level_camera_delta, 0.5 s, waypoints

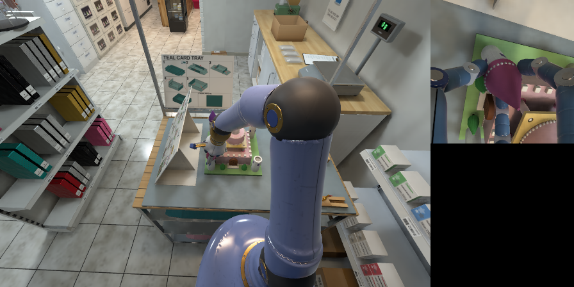R -19 629 457, -18 96 20, 29 -15 95, 40, tips 0 -27 146, 24 14 146, -25 14 146. Base. Camera 756, 0 77 64, 100 0 0

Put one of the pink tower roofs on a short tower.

R500511500500500500486t500501499i499499500m501499499 B500500500
